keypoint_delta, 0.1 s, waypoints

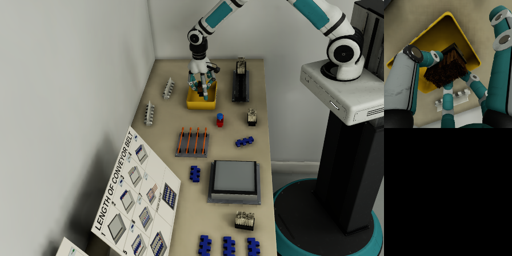R -21 960 1497, 0 100 -1, -99 0 11, 32, tips 0 -26 146, 89 -29 145, 14 19 146, -13 18 145, -89 -29 145. Base. Camera 1056, -4 62 78, 100 6 0

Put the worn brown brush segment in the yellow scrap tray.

R493500502484500505513500501t500521489i500500500m500481492r499483493l500500500 B500500500
